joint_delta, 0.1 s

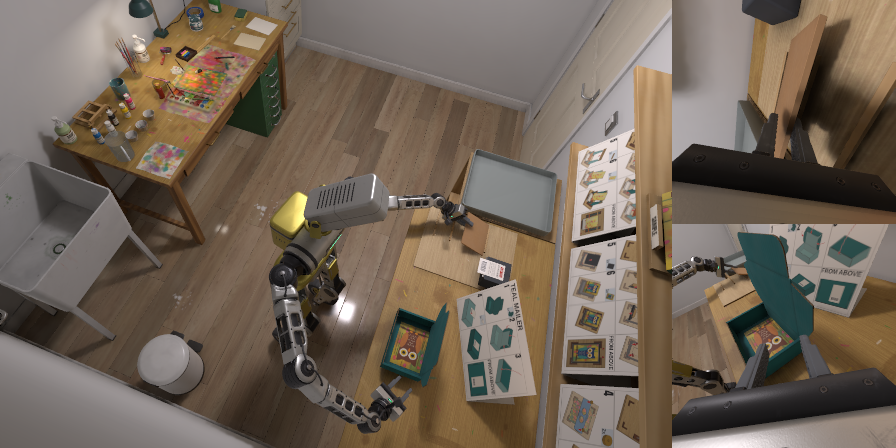R joints 91 47 -125 60 4 59 -109, 569 -234 989, 23 86 -45, 97 -26 0, 44. L joints 8 31 33 65 60 -39 -137, 498 612 860, 86 19 -48, -47 -11 -88, 19. Torso joints 473. Base. Camera 419 -594 2499, -23 44 -86, 83 55 6

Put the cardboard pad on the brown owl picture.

R500499500499500500500500 L505500499500500504498481 B500500500
